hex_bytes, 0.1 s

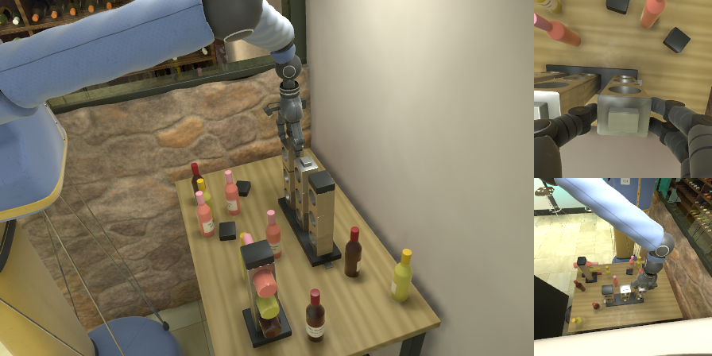R 25 731 1115, 0 100 -1, -30 1 95, 62, tips 0 -42 176, 15 43 178, -15 42 178. Base. Camera 1010, -5 61 79, 100 8 0

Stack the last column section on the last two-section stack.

80080181C800800800B0B800800800800800800800800800800800800
